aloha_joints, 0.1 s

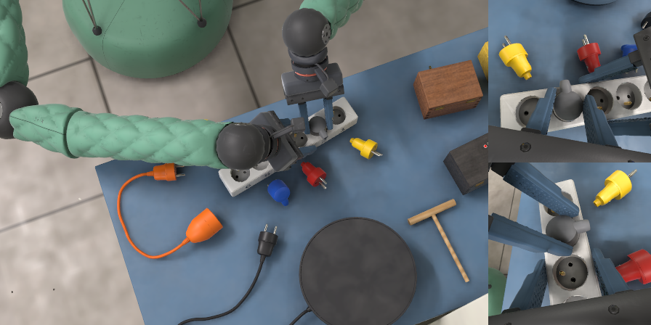R joints 70 19 -64 83 -87 75 -42, 854 131 835, -9 63 -77, 99 14 0, 55. L joints 50 33 -38 111 -140 94 34, 850 168 859, 59 -12 -80, -21 -98 0, 35. Torso joints 498. Camera 1304 -104 2395, -28 7 -96, 39 92 -5
[0.873, 0.582, -0.667, 1.942, -2.450, 1.636, 0.599, 0.32, 1.225, 0.333, -1.123, 1.450, -1.511, 1.309, -0.725, 0.50, 0.498]

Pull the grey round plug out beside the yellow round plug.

[0.876, 0.581, -0.667, 1.942, -2.446, 1.639, 0.599, 0.22, 1.220, 0.334, -1.126, 1.448, -1.513, 1.305, -0.728, 0.41, 0.498]
